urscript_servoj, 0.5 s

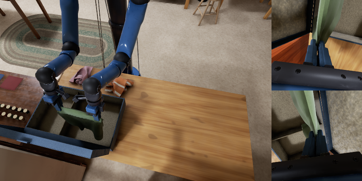R joints -13 49 75 -4 -107 103, 712 -80 368, 29 0 -96, 96 -1 29, 7. L joints -8 47 78 -3 -108 96, 714 139 368, 30 0 -96, -96 2 -30, 8. Torso joints 766. Base. Camera 936 413 1170, -46 -13 -88, -24 97 -1
servoj([-0.2351, 0.8469, 1.3099, -0.0713, -1.8648, 1.7899]) # right
rq_move(235) # right
servoj([-0.1353, 0.8206, 1.3597, -0.0441, -1.8818, 1.6697]) # left
rq_move(234) # left
set_torso([0.766])
set_base([0.000, 0.000, 0.0000])

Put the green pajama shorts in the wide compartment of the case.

servoj([-0.2285, 0.8286, 1.2463, -0.0657, -1.7622, 1.7918]) # right
rq_move(236) # right
servoj([-0.1358, 0.8070, 1.2913, -0.0512, -1.7882, 1.6792]) # left
rq_move(238) # left
set_base([0.000, 0.000, -0.0003])
